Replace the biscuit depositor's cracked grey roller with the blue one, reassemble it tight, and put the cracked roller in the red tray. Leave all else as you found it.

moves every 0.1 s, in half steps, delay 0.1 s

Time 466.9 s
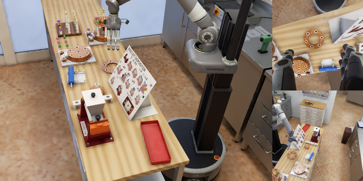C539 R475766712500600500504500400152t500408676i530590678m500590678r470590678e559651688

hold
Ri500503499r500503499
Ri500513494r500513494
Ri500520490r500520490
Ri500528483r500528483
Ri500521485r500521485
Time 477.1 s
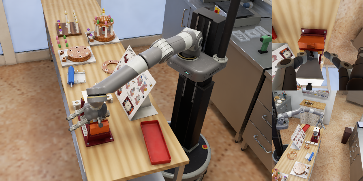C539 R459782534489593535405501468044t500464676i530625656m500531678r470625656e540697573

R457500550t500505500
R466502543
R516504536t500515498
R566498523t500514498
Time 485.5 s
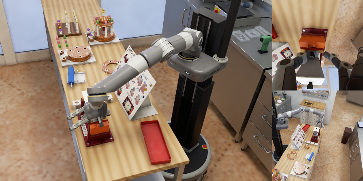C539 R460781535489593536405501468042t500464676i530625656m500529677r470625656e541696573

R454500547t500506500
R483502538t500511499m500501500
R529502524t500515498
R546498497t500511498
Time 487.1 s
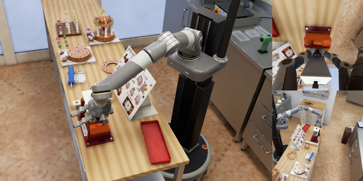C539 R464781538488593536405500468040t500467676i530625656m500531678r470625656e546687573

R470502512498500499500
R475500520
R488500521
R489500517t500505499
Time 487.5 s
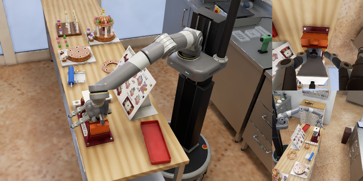C539 R461781538489593535405501468044t500463677i530625656m500531678r470625656e543691574

R490500515t500506499
R502500518t500508498
R512500513501504503500t500509498
R515500499499526502500t500508498
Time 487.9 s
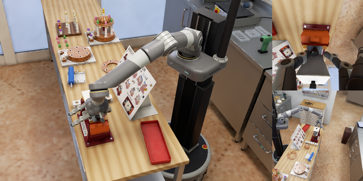C539 R461781542489593535405500468042t500466676i530625656m500531678r470625656e544688575

R508500490500546500500
R498502493501554498500t500499501
R496502499501552498500t500497501
R499500502500530500500t500497501
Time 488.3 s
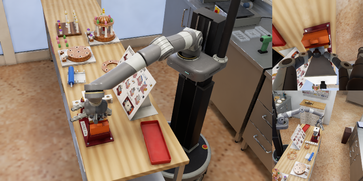C539 R462781541500593537400500502038t500470675i530625656m500531678r470625656e540694575

hold
hold
hold
R501500503501502498500t500505500m500495500
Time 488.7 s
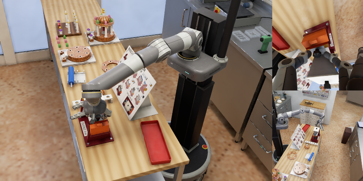C539 R463781541503593537401499510040t500468676i530625656m500531678r470625656e537698575

R503498503
Rt500505500m500495500
R500500500500494500500t500505500m500495500
R502500501500472500500t500505500m500495500
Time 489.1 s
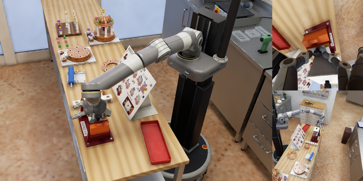C539 R463781542504593537401500511030t500472676i530625656m500526678r470625656e536698576

R504498501500448500500t500499500m500495500
R504498501500436500500t500499500m500495500
R504498501500434500500t500505498i500498502m500493497r500498502
R504500500500436500500t500512496i500493506m500486494r500493506
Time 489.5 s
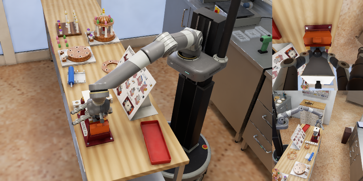C539 R463781542490593536404501471027t500472676i530625656m500522679r470625656e543689574

R507500498497436501500t500516495i500493506m500480492r500493506e544440508
R507498498497434501500i500492506r500492506
R507496498499438502500i500492506r500492506
R505496498500464500500t500513496i500492506m500480492r500492506
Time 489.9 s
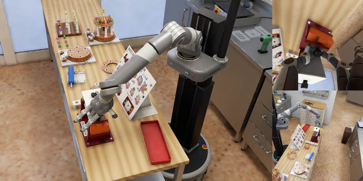C539 R463781542474593526430500428023t500476675i530617663m500522678r470617663e552675577

R503496497500488500500i500492505r500492505
Rt500512496i500492505r500492505
R503494497i500492505r500492505
R503492497i500492505r500492505
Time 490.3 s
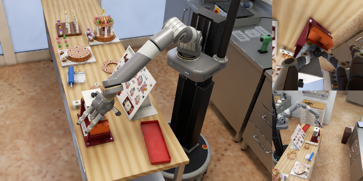C539 R463781542471593523439500421023t500476676i530607670m500522678r470607670e554671579

R503490497i500492505r500492505
hold
hold
R503494497t500506498i500500499m500489496r500500499
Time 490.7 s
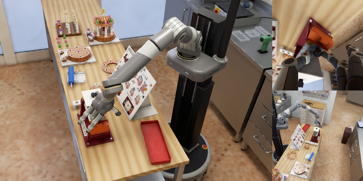C539 R463781542471593523439501421023t500476676i530599675m500522678r470599675e554671579

R503496497t500500499i500502499m500499500r500502499
R503498497t500498500m500502500
R503498497498508499500t500497500i500502499m500503500r500502499
R501500496500538500500t500497500m500503500
R497502497500572500500t500493500i500507496m500507500r500507496
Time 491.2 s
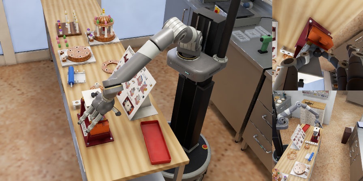C539 R464781542471593523437500422028t500473676i530600674m500524679r470600674e554671579

R493504495501586498500t500495500i500515490r500515490
R492502499501588498500i500516490m500504499r500516490
R493500502500588500500i500514489r500515489
R495500502501580498500i500510492r500510492
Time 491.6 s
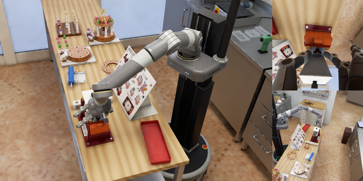C539 R463781541487593535407500464039t500468676i530610668m500530679r470610668e546688574

R497502501501550498500
Rr500505496
Ri500505496
Ri500505496r500505496
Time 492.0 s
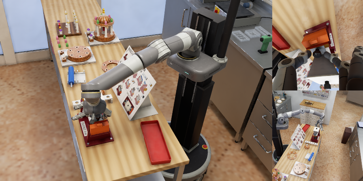C539 R463781541504593537401500511040t500467676i530619662m500531678r470620661e537699575

Ri500505496
hold
R499498502
Rr500502498
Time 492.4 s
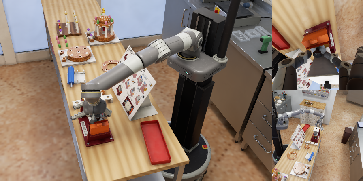C539 R463781541505593537401501511040t500467676i530624658m500531678r470623658e537699575

R497500501
hold
hold
Rr500503497
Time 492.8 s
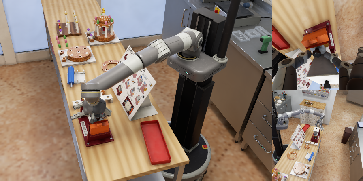C539 R463781542505593537401501511040t500467676i530624657m500531678r470623659e536699575

Rt500505500m500496500r500502498
hold
R503500499t500505500m500496500
Rt500505500m500496500
R503500499499486502500t500505500m500496500
R502500501499458502500t500502500m500496500
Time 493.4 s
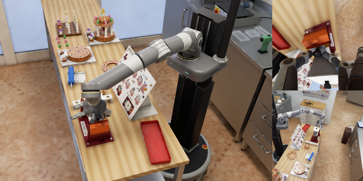C539 R463781541505593537401501511030t500473676i530624657m500526678r470622660e537699575

R504498501502440501500t500499500m500496501
R504498501502436501500t500499500m500496501
R503498499500436500500t500504499m500497499
R504498500499436502500t500510497i500496503m500490496r500499500
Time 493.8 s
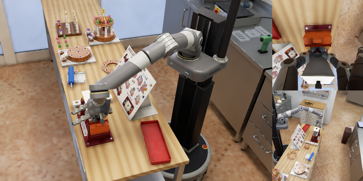C539 R463781542492593537403500477027t500473676i530624657m500523678r470622660e545688574

R506498502499436502500t500515495i500493506m500483492r500496503
R506498502500434500500t500515495i500493506m500482493r500493506
R502498501500450500500t500515495i500492506m500480492r500494504
R500498500500478500500i500492506r500496503
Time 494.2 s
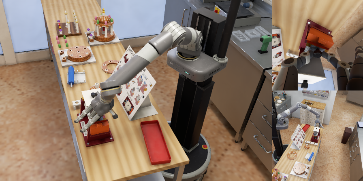C539 R464781542473593526431501428023t500475675i530619662m500522678r470614666e553674577

R500498500i500492506r500496503
R500496500t500511497i500492505m500483494r500494504
R500494500t500507498i500492505m500489496r500497502
R500494500t500506498i500493504m500491497
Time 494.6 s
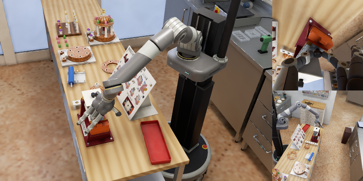C539 R464780542471593524438501421023t500476675i530609669m500522678r470609670e554671579

Ri500493504r500499501
Ri500494503
Ri500495502r500499500
hold
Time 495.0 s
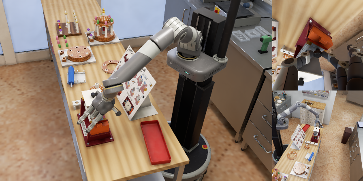C539 R464780542471593524438501421024t500475676i530601674m500522678r470607671e554671579

Ri500496501r500502498
hold
hold
R502498501
R503498499
